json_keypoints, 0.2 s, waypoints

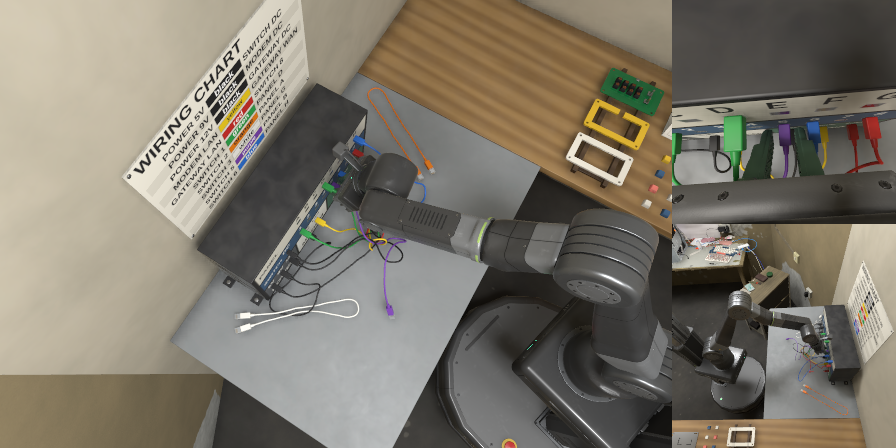R 727 166 895, 49 13 -86, 26 -96 0, 23. Base. Camera 436 434 1878, 23 -20 -95, -68 -73 -1
{"arm": {"points": [668.0, 149.9, 998.4, 721.7, 186.4, 895.2, 732.9, 145.2, 895.3]}, "base": [0.0, 0.0, 0.000]}

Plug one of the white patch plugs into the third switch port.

{"arm": {"points": [662.4, 147.4, 1010.5, 715.7, 184.0, 907.2, 727.0, 142.8, 907.3]}, "base": [-0.3, -0.3, 0.000]}
